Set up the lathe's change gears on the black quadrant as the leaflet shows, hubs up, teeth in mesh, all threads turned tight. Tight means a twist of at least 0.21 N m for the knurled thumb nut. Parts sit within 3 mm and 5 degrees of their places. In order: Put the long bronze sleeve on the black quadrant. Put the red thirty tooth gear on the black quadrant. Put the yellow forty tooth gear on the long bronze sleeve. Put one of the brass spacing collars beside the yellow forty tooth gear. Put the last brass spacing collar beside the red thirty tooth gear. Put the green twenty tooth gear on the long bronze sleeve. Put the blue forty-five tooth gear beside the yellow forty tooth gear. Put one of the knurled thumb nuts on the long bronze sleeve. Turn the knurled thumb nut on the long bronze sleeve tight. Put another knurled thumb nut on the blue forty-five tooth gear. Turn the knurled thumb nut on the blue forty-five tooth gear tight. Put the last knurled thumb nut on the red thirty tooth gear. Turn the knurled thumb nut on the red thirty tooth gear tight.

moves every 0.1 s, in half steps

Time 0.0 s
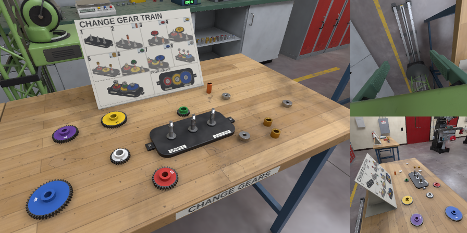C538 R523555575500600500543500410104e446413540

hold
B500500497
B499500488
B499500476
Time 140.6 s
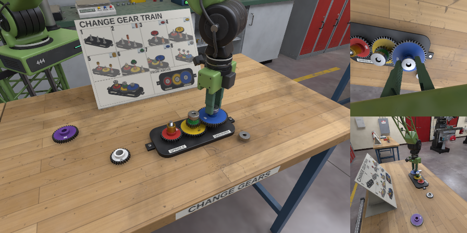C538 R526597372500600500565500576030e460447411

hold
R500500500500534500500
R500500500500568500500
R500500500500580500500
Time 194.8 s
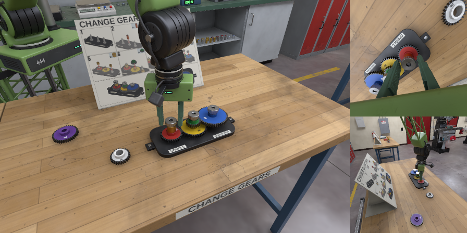C538 R496598358500600500400500498040e444439398

R500500500500418500500
R500500500500418500500
R500500500500416500500
R500500500500416500500
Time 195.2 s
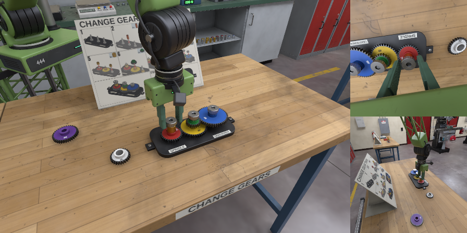C538 R496598358500600500420500440040e444439398

R500500500500416500500
R500500500500416500500
R500500500500416500500
R500500500500418500500
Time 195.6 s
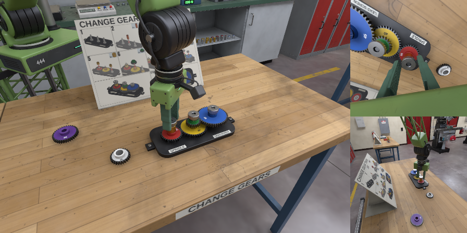C538 R496598358500600501463501407040e444439398

R500500500500418500500
R500500500500416500500
R500500500499416498500
R500500500499416498500
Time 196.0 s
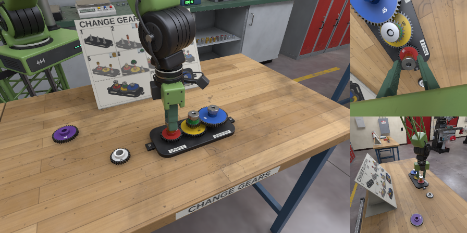C538 R496598358500600500531500405040e444439398

R500500500498416501500
R500500500498418501500
R501500502500418500500
R500500500500416500500
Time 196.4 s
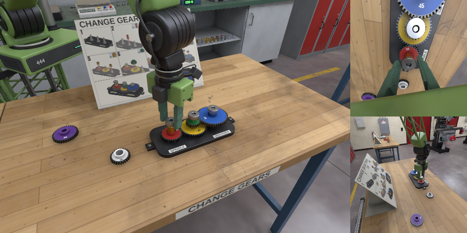C538 R496598358500600500581500441040e444439399

R500500500500416500500
R500500500500416500500
R500500500500416500500
R500500500500428500500
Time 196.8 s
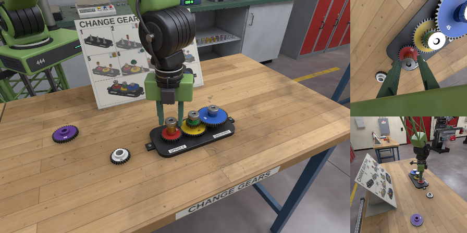C538 R496598358500600500600500499040e444439398

R500500500500458500500
hold
hold
R500500500500502500460
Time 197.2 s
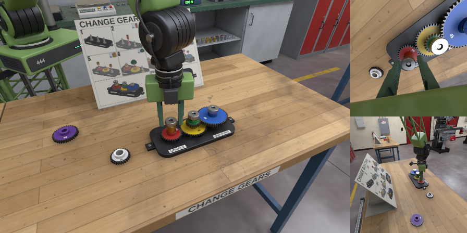C538 R496598358500600500599500510040e444439398

hold
hold
hold
hold
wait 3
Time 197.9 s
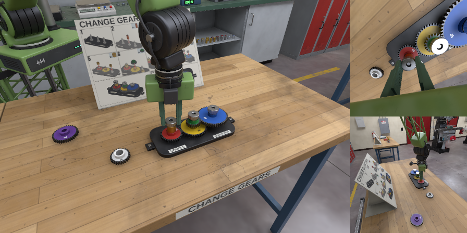C538 R496598358500600500600500510030e444439398

R500500500500534500500
R500500500500568500500
R500500500500582500500
R500500500500584500500
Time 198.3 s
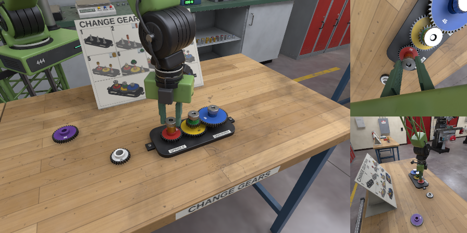C538 R496598358500600500596500470030e444439398

R500500500500584500500
R500500500500584500500
R500500500500584500500
R500500500500584500500
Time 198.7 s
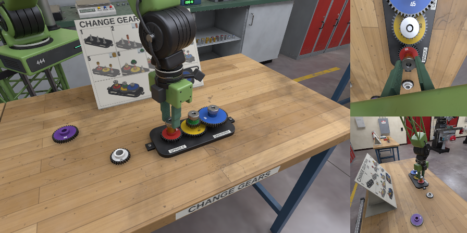C538 R496598358500600500560500420030e444439398

R500500500500584500500
R500500500500584500500
R500500500500584500500
R500500500500584500500
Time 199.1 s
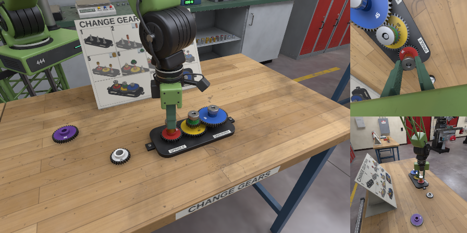C538 R496598358500600500501500400030e444439398

R500500500500584500500
R500500500500584500500
R500500500500584500500
R500500500500584500500
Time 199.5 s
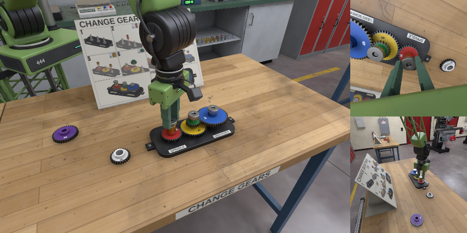C538 R496598358500600500442500418030e444439398

R500500500500582500500
R500500500500582500500
R501500502500584500500
R501500502500584500500
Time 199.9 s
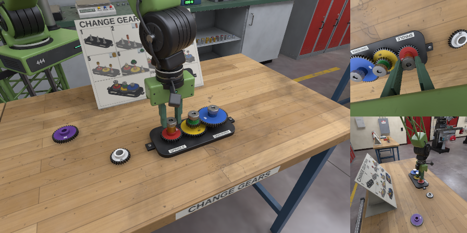C538 R496598358500600500406500467030e444439398

R500500500499584498500
R500500500499582498500
R501500502500582500500
R501500502502582499500
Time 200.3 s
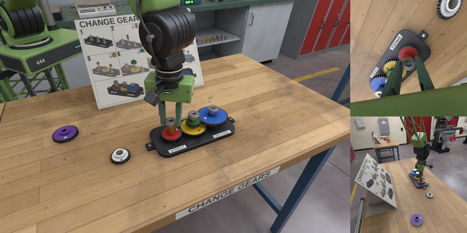C538 R496598358500600500404500527030e444439398

R500500500500582500500
R500500500500580500500
R500500500500580500500
R500500500500582500500
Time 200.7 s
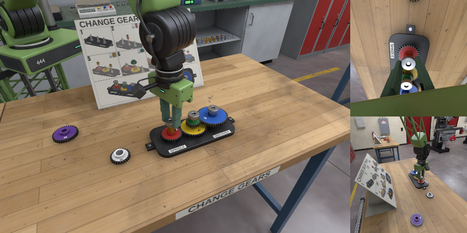C538 R496598358500600500435500576030e444439398

R500502500500576500500
R500500500500546500500
R500500500500516500500
R500500500
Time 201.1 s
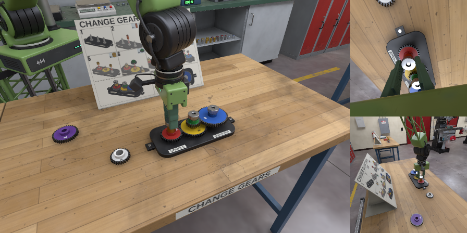C538 R496598358500600500466500594029e444439398

hold
R500500500500508500500
R500500500500538500500
R500500500500568500500
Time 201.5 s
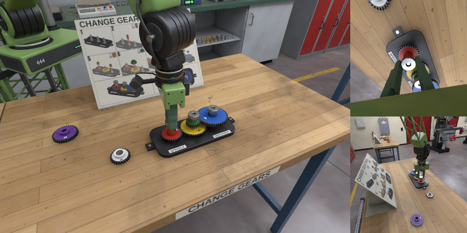C538 R496598358500600500483500599031e444439398

R500500500500562500500
R500500500500532500500
hold
hold
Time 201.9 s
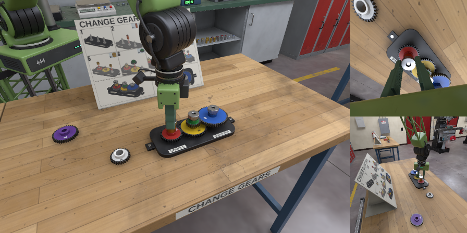C538 R496598358500600500505500600030e444439398

R500500500500500500510
hold
hold
hold
R500498500
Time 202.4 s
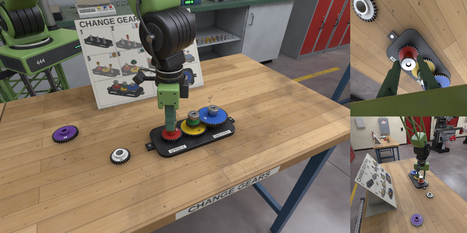C538 R496598358500600500505500600040e444439398

R500482500
R500462500500500500507
R498440501
R500426500500500500523
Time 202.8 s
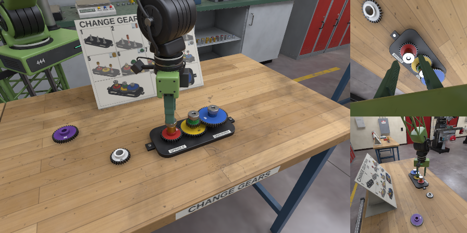C538 R496589358500600500505500600050e441435401

R500420500
R500424500500500500514
R500442500
R500460500
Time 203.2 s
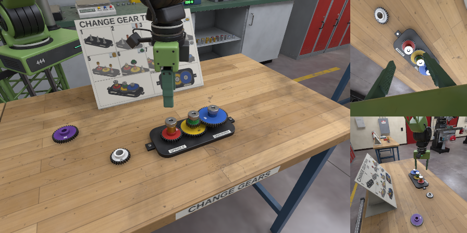C538 R496574358500600500505500600070e434426406

R500482500
R500494500
hold
hold
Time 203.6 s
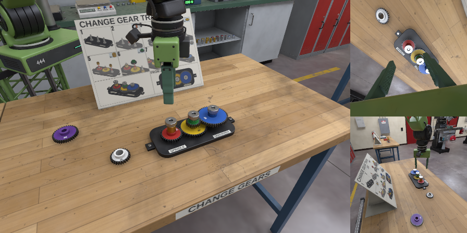C538 R496573358500600500505500600070e433425407

hold
hold
hold
hold
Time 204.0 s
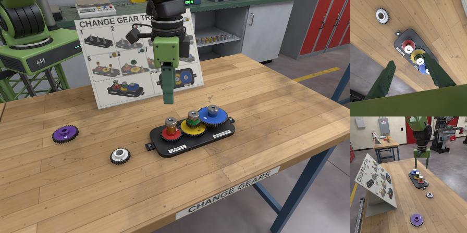C538 R496573358500600500505500600070e433425407

hold
hold
hold
hold
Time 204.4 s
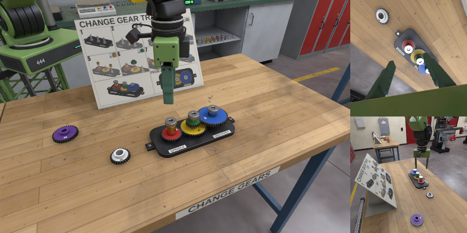C538 R496573358500600500505500600070e433425407

done
